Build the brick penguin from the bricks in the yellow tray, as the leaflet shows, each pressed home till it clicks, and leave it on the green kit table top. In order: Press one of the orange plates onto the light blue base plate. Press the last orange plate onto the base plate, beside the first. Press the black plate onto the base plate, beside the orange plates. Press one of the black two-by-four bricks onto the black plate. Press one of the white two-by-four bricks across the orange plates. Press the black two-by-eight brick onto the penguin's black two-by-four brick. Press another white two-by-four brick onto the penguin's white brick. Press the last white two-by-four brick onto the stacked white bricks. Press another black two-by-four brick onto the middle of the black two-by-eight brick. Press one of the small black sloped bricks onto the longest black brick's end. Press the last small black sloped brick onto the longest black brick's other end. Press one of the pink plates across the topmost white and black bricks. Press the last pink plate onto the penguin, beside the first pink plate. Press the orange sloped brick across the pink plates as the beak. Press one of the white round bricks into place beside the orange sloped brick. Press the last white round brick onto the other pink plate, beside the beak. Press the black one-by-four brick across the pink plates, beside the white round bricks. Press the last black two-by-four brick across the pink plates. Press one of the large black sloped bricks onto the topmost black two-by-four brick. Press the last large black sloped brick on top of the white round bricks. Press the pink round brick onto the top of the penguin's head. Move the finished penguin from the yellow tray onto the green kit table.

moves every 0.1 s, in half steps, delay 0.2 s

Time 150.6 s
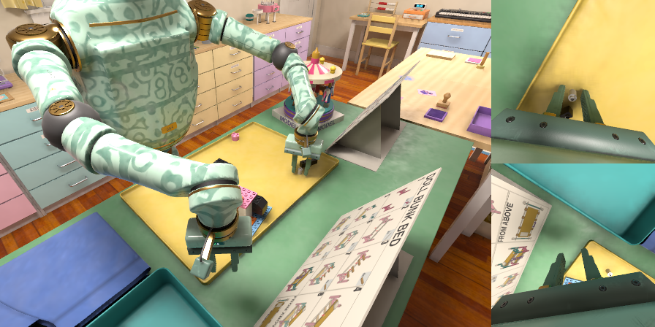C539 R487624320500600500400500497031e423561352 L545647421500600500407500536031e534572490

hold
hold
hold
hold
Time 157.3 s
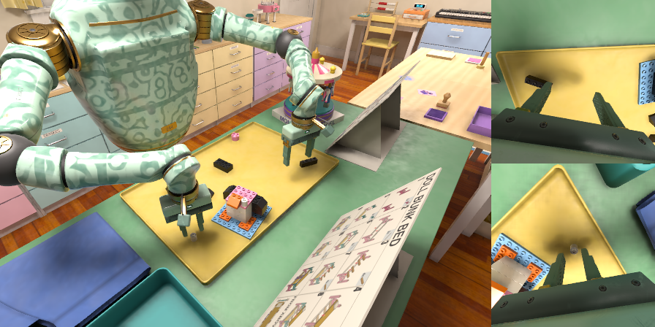C539 R464642356500600500409500459031e395571343 L543633421500600499413500451079e537563492

L530528538502510498500
L517520523500506500500
L509514512
L502508504
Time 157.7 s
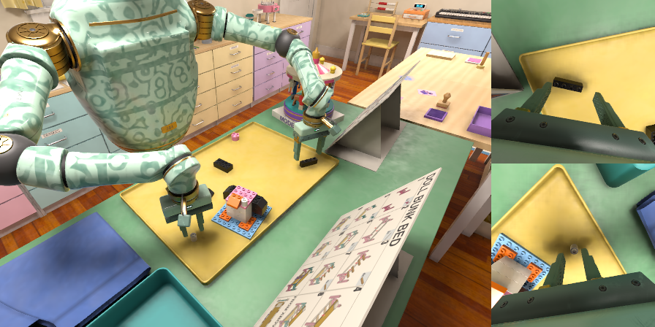C539 R464642356500600500409500459031e395571343 L553640434500600500407500462079e537565502

hold
L498500498
hold
hold
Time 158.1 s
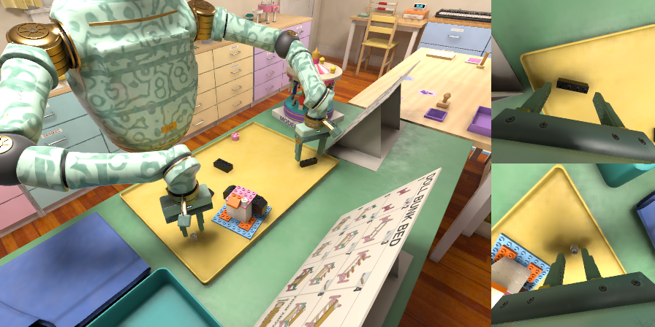C539 R464642356500600500409500459031e395571343 L554642436500600500407500463079e537566503

hold
R496510500
R492520502
R494522502
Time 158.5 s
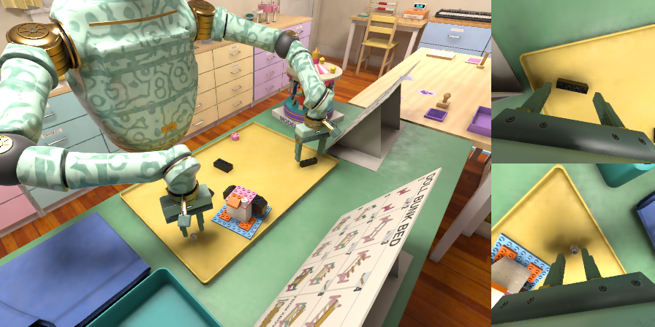C539 R464642356500600500409500459031e395571343 L554642435500600500407500463079e537566502

R498520500
R500514500
hold
hold
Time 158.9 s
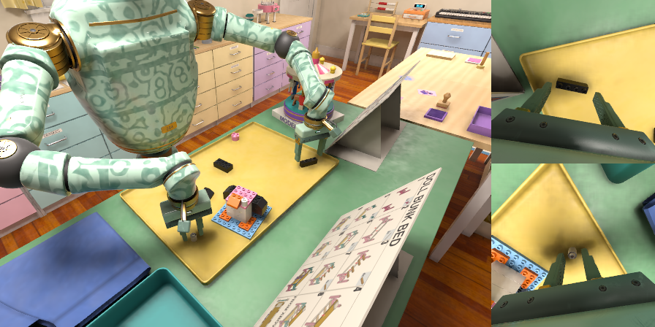C539 R463647356500600500409500459031e395574343 L554642435500600500407500463079e537566502

R498500500500500500469
hold
hold
hold
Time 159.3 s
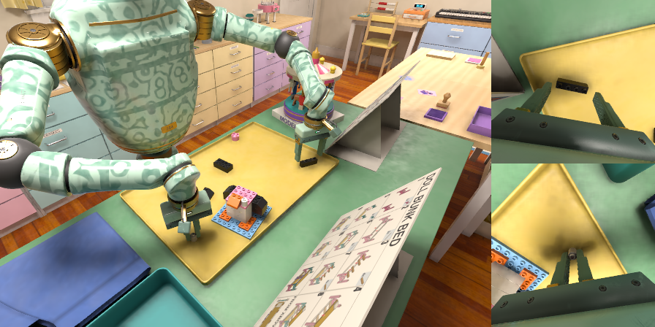C539 R463647356500600500409500459015e395574344 L554642435500600500407500463079e537566502

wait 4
R500486502
R502470502500498500500
R508450508500492500500
R517434517500486502500
R536426532500472502500
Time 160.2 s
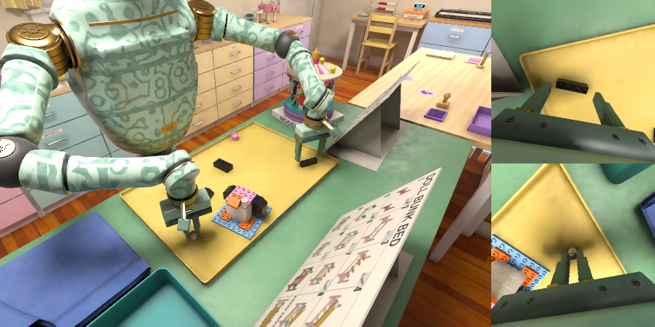C539 R463646356500600500409500459014e395573343 L554642435500600500407500463079e537566502

R553428547500458500500
R566440560500446500500 L500500502
R570456564500442500500
R559476555500450498500
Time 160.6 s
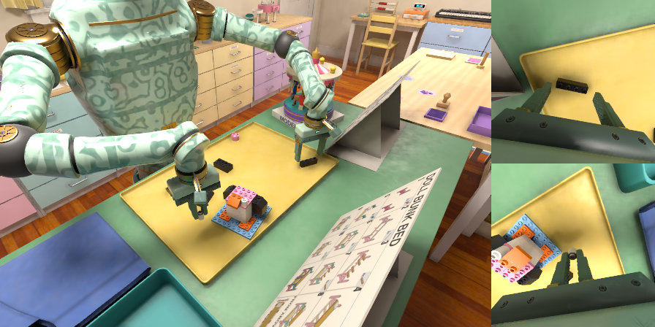C539 R471630363500600500419500441014e402566343 L554642435500600500407500463079e537566502

R544492542500464498500
R523506525500480498500
R511512511502490500500
hold
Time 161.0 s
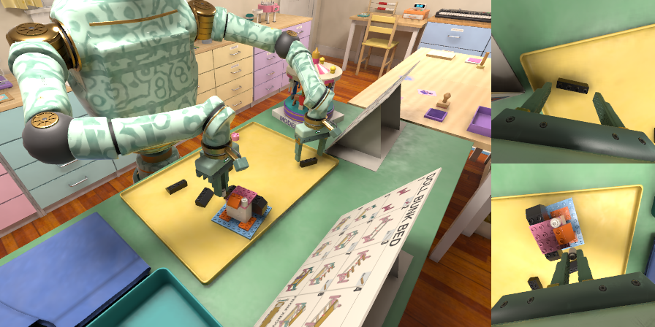C539 R483624374500600500445499416014e417565349 L554642436500600500407500463079e537566503

hold
hold
hold
hold
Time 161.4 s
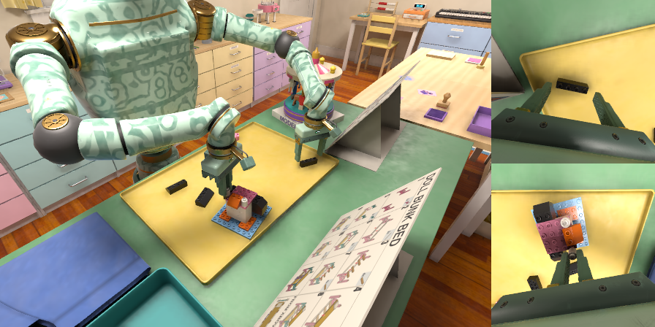C539 R485626375500600500449500414014e418566350 L554642435500600500407500463079e537566503

hold
R500500500498500498500
hold
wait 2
R504502496 L502508500
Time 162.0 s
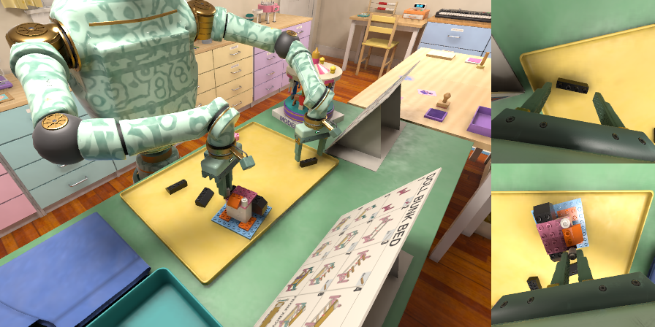C539 R485626375500600500449500414014e418566350 L554642435500600500407500463079e537566503

R510504491 L502518500
R508506494 L502522500
R504506498500502500500 L500520502
R500506500 L498512502
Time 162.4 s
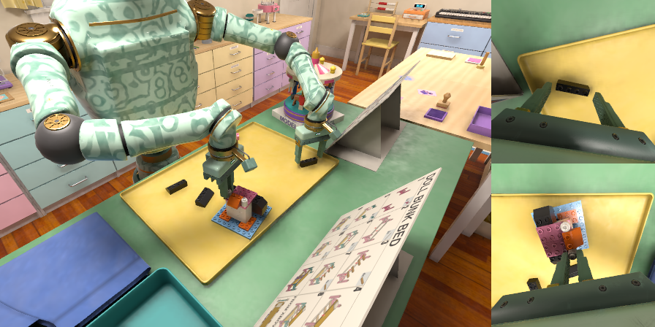C539 R486626374500600500449500414014e418566351 L554645435500600500407500463079e536567502

R498508502500500500500 L500506502500500498460
R498510502 L500502500500500500460
R498514502 L500500500500500500460
R498516502 L500500500500500500490
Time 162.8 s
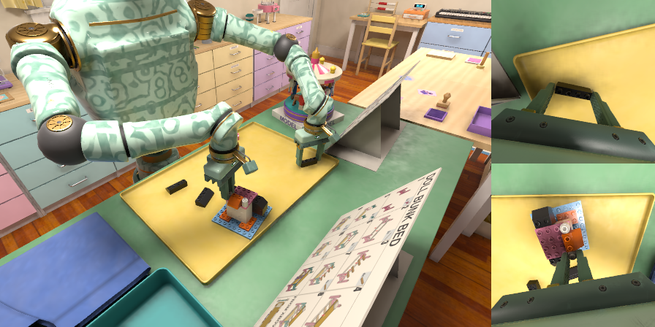C539 R487628374500600500448500414014e419567351 L555647436500600500407500463063e536568501

R498520502 L500500500500500500490
L500500498500500500490
hold
hold
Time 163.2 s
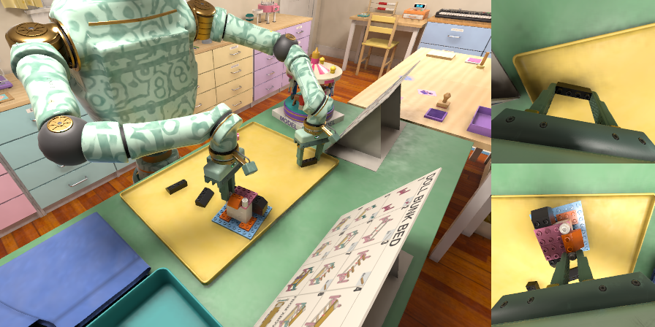C539 R487629374501600499448500414015e419568352 L554647436500600500407500463063e536568501

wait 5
L502500500
hold
hold
hold
R498508502
R498500502502500502510 L500498498
L494492492500504500500
R500496502 L485482485500508500500
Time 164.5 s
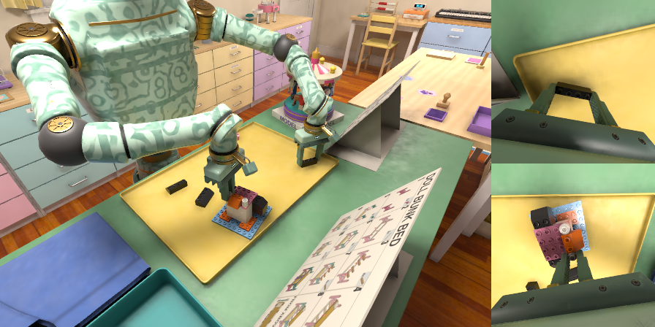C539 R487629374501600499448499414014e419568352 L555647436500600500407500463063e536569501

R498482500 L468466472500514500500
R498466498 L453456455500520500500
R492456492500506500500 L436452437500528500500
R483456483500516500500 L424450424500534500500
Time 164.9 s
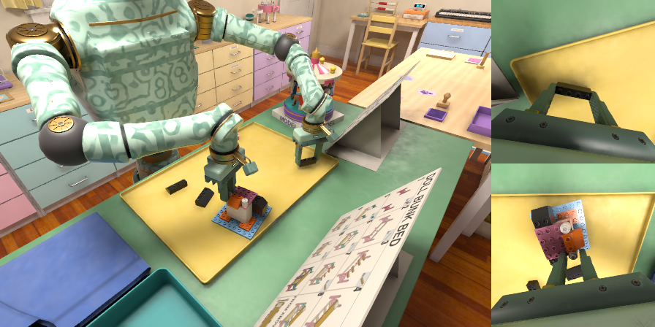C539 R487628374500600500448500414024e419567351 L551643432500600500405500469063e536567500

R470470470500532500500 L413450413500540500500
R455488452500548500540 L407450407500542500500
R440498435500566502540 L405454407500542500500
R430500424500578502538 L405458407500544500500
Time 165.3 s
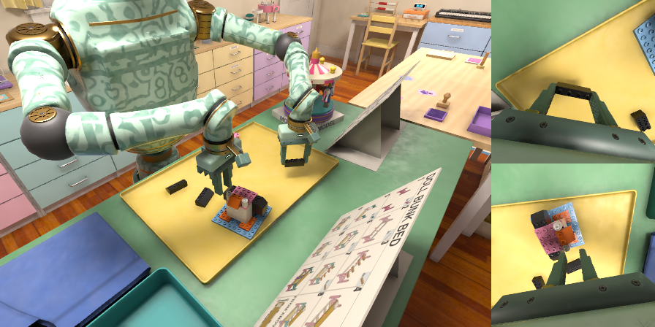C539 R484620372500600500441500419024e415561347 L538634419501600500401501489063e535564487

R428500424500578502500 L405472407500544500500
R434502432500572500500 L409484409500540500500
R449512445500556500500 L419494420498536500500
R464522460500540502500 L432498432498532500500
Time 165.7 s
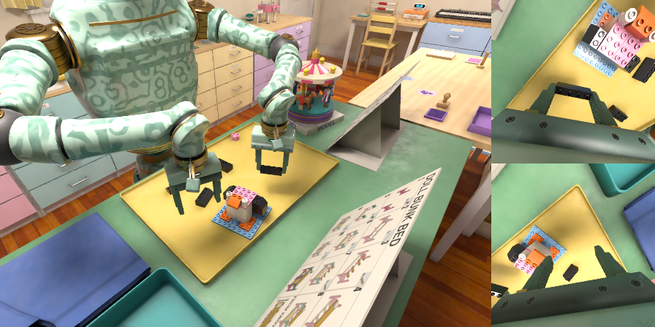C539 R469619355500600500406500465079e399558340 L516624395501600500403501526063e529562466

R479524479500522502500 L449500449498524500500
R490518493500510500500 L462502464498516500500
R496510498 L479508481498510500500
L492510492
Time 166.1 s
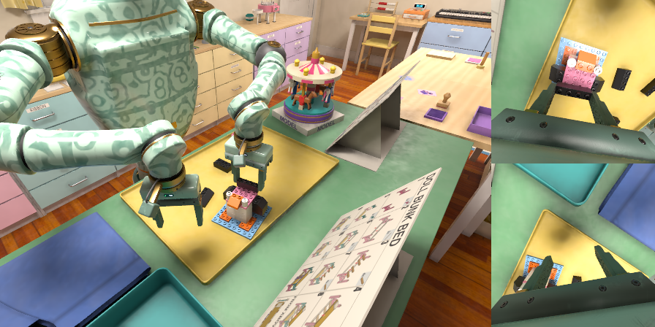C539 R461622347500600500400500495079e390559338 L502624381500600500411500546063e517562450

L498508498
hold
hold
hold
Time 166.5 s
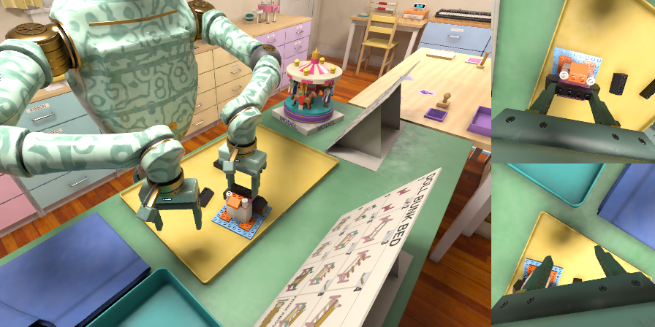C539 R460625346500600500400500497079e389559338 L498625377500600500414501551063e514564448

hold
hold
L498498502
hold
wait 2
